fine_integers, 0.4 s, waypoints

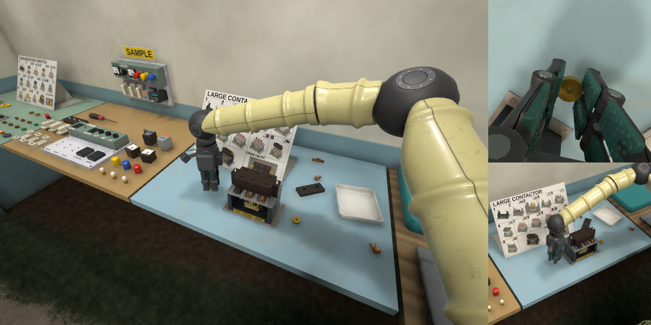R 646 304 53, 0 -1 -100, 97 23 0, 21. Base. Camera 133 26 579, 76 23 -60, 29 -96 0
64607,30432,5250,19472,24618,-111,2107,0,0,0

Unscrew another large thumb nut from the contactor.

64610,30510,1768,19710,24399,-58,1558,25,3,0
